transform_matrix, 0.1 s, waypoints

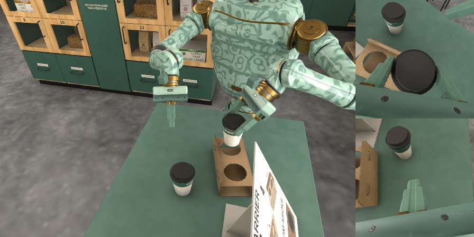R 663 31 132, 51 44 -74, 66 -75 1, 0. L 568 202 160, 54 -42 -73, -61 -79 0, 73. Base. Camera 1121 464 666, -58 -51 -63, -64 77 -3
right matrix: 0.555 0.661 0.506 0.663 0.495 -0.750 0.438 0.031 0.669 0.008 -0.744 0.132; gripper: 0.000
left matrix: 0.575 -0.614 0.540 0.568 -0.450 -0.789 -0.418 0.202 0.683 -0.003 -0.730 0.160; gripper: 0.073
base: 0.000 0.000 0.000

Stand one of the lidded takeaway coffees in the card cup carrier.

right matrix: 0.555 0.661 0.506 0.663 0.495 -0.750 0.438 0.031 0.669 0.008 -0.743 0.132
left matrix: 0.573 -0.613 0.543 0.568 -0.451 -0.790 -0.416 0.202 0.684 -0.006 -0.729 0.144; gripper: 0.060
